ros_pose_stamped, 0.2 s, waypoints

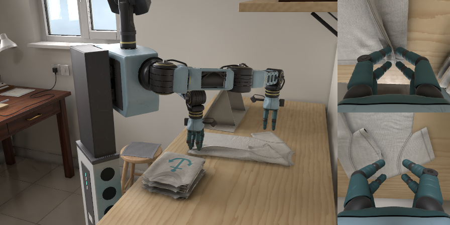R 621 -218 916, -1 0 -100, 77 64 -1, 35, tips 19 -25 131, 19 25 131, -19 26 131, -19 -25 131. L 296 -108 852, 0 -1 -100, -77 -64 1, 8, tips 19 12 131, 19 -12 131, -19 -12 131, -19 12 131. Base. Camera -474 -1194 1483, 48 81 -34, 86 -51 -2
right_pose: {position: {x: 0.6207, y: -0.2185, z: 0.9157}, orientation: {x: -0.423, y: -0.906, z: 0.002, w: 0.003}}
right_gripper: {position: 0.0345}
right_thumb: {thumb_x: 0.0186, thumb_y: -0.0252, thumb_z: 0.1311}
right_index: {index_x: 0.0186, index_y: 0.0255, index_z: 0.1310}
right_middle: {middle_x: -0.0186, middle_y: 0.0256, middle_z: 0.1312}
right_ring: {ring_x: -0.0186, ring_y: -0.0252, ring_z: 0.1309}
left_pose: {position: {x: 0.2961, y: -0.1081, z: 0.8522}, orientation: {x: 0.906, y: -0.422, z: 0.000, w: 0.005}}
left_gripper: {position: 0.0076}
left_thumb: {thumb_x: 0.0185, thumb_y: 0.0120, thumb_z: 0.1309}
left_index: {index_x: 0.0186, index_y: -0.0118, index_z: 0.1308}
left_middle: {middle_x: -0.0186, middle_y: -0.0121, middle_z: 0.1311}
left_ring: {ring_x: -0.0186, ring_y: 0.0123, ring_z: 0.1312}
base: {forward: 0.0000, left: 0.0000, turn_left: 0.000}

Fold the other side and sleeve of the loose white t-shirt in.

right_pose: {position: {x: 0.6207, y: -0.2185, z: 0.9156}, orientation: {x: -0.423, y: -0.906, z: 0.002, w: 0.002}}
right_gripper: {position: 0.0341}
right_thumb: {thumb_x: 0.0185, thumb_y: -0.0259, thumb_z: 0.1314}
right_index: {index_x: 0.0186, index_y: 0.0251, index_z: 0.1310}
right_middle: {middle_x: -0.0186, middle_y: 0.0252, middle_z: 0.1311}
right_ring: {ring_x: -0.0186, ring_y: -0.0249, ring_z: 0.1307}
left_pose: {position: {x: 0.3109, y: -0.1006, z: 0.8536}, orientation: {x: 0.907, y: -0.422, z: -0.001, w: 0.003}}
left_gripper: {position: 0.0078}
left_thumb: {thumb_x: 0.0185, thumb_y: 0.0112, thumb_z: 0.1307}
left_index: {index_x: 0.0186, index_y: -0.0120, index_z: 0.1312}
left_middle: {middle_x: -0.0186, middle_y: -0.0117, middle_z: 0.1310}
left_ring: {ring_x: -0.0186, ring_y: 0.0119, ring_z: 0.1306}
